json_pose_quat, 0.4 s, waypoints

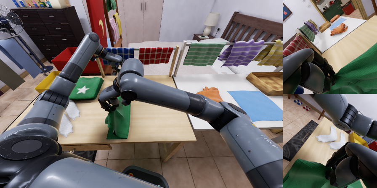R 338 217 932, -1 0 -100, -14 99 0, 0, tips 17 44 121, 25 58 125, 6 58 124, -13 52 121. L 630 303 928, 5 -16 -99, -34 92 -17, 0, tips 19 -43 121, 25 -59 125, 6 -57 125, -13 -51 121. Base. Head 15 47. Camera 127 21 1305, 66 18 -73, 26 -97 0
{"right": {"position": [0.338, 0.217, 0.932], "rotation": [0.006, 0.070, -0.998, 0.001], "gripper": 0.000, "thumb": [0.017, 0.044, 0.121], "index": [0.025, 0.058, 0.125], "middle": [0.006, 0.058, 0.124], "ring": [-0.013, 0.052, 0.121]}, "left": {"position": [0.630, 0.303, 0.928], "rotation": [0.010, -0.176, 0.981, -0.084], "gripper": 0.000, "thumb": [0.019, -0.043, 0.121], "index": [0.025, -0.059, 0.125], "middle": [0.006, -0.057, 0.125], "ring": [-0.013, -0.051, 0.121]}, "base": [0.000, 0.000, 0.000], "head": [0.262, 0.821]}

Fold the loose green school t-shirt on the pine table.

{"right": {"position": [0.328, 0.255, 0.902], "rotation": [0.006, 0.077, -0.997, -0.016], "gripper": 0.001, "thumb": [0.021, 0.069, 0.108], "index": [0.023, 0.039, 0.116], "middle": [0.006, 0.047, 0.119], "ring": [-0.013, 0.051, 0.121]}, "left": {"position": [0.622, 0.332, 0.898], "rotation": [0.012, -0.175, 0.979, -0.102], "thumb": [0.022, -0.069, 0.108], "index": [0.023, -0.036, 0.115], "middle": [0.006, -0.046, 0.119]}, "base": [0.000, 0.000, 0.001]}
